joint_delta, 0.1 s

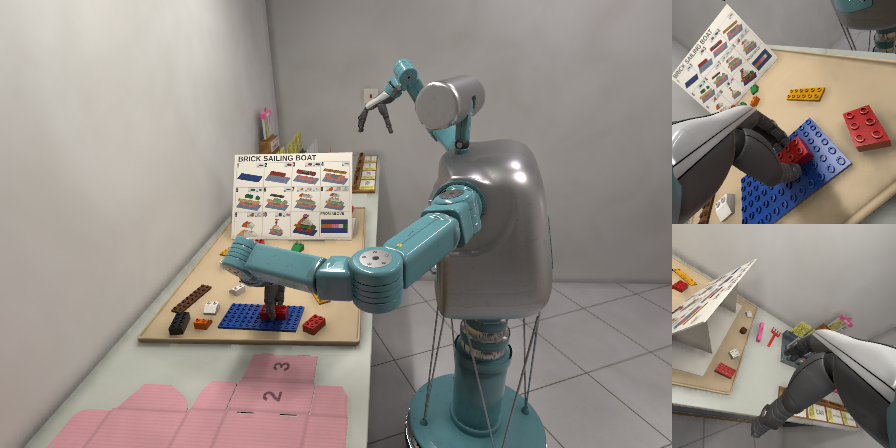R joints 118 66 -50 113 86 -115 48, 434 -351 324, 0 0 -100, 99 -14 0, 96, tips 15 -12 123, 21 106 124, 4 106 125. L joints 88 74 -76 83 121 -78 -74, 490 402 38, 1 0 -100, -19 98 0, 27, tips 15 -26 124, 21 -67 125, 4 -68 125. Torso joints 217. Base. Camera 40 1136 617, 33 -86 -40, -94 -34 -5

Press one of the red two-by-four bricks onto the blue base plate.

L497508501511501511505485t501486497i499509497m500505498 B500500500
